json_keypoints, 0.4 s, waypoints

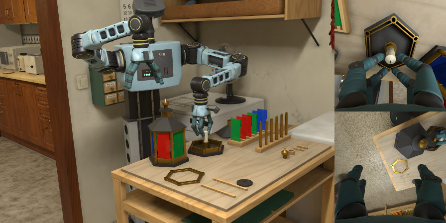R 524 -219 374, 0 0 -100, 0 100 0, 112, tips 19 -66 131, 19 66 131, -19 66 131, -19 -66 131. L 427 82 95, 0 1 -100, 47 -88 -1, 24, tips 19 21 130, 19 -20 131, -19 -12 131, -19 11 132. Base. Camera 1912 -742 616, -89 39 -24, 42 91 -6
{"right": {"points": [524.6, -219.3, 493.5, 524.4, -285.1, 373.5, 524.4, -153.4, 373.5], "thumb": [18.6, -65.8, 131.2], "index": [18.6, 65.7, 131.2], "middle": [-18.6, 65.7, 131.2], "ring": [-18.6, -65.7, 131.2]}, "left": {"points": [427.9, 81.6, 214.8, 437.8, 62.9, 94.6, 417.0, 102.0, 94.9], "thumb": [18.6, 20.9, 129.9], "index": [18.6, -19.6, 130.6], "middle": [-18.6, -11.9, 131.2], "ring": [-18.6, 10.9, 131.5]}, "base": [0.0, 0.0, 0.000]}

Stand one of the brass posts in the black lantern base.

{"right": {"points": [524.2, -219.7, 493.5, 524.1, -285.5, 373.5, 524.1, -153.8, 373.5]}, "left": {"points": [450.7, 106.6, 260.3, 463.9, 89.2, 140.2, 435.9, 125.4, 140.5], "thumb": [18.6, 20.9, 131.1], "index": [18.6, -21.0, 130.7], "middle": [-18.6, -20.8, 130.4], "ring": [-18.6, 21.5, 130.7]}, "base": [-0.1, 0.0, 0.000]}
